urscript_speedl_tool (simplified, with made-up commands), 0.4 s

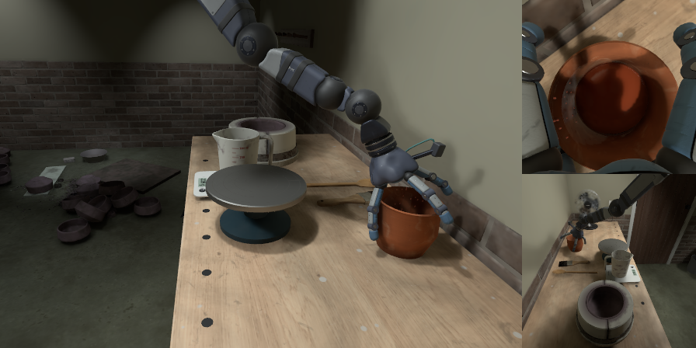R 332 350 619, 48 84 -25, -85 38 -36, 150, tips 0 -96 140, 96 0 140, 0 100 138, -99 0 139. Base. Camera 1229, 1 39 92, 100 -3 0

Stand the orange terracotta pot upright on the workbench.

speedl(in_tool([0.003, -0.002, -0.007, 0.00, 0.00, 0.00]), a=5)
rq_move(0)
set_thumb([0.000, 0.000, 0.000])
set_index([0.000, 0.000, 0.000])
set_middle([0.000, -0.002, 0.001])
set_ring([0.004, 0.000, 0.003])
set_base([0.000, 0.000, 0.000])
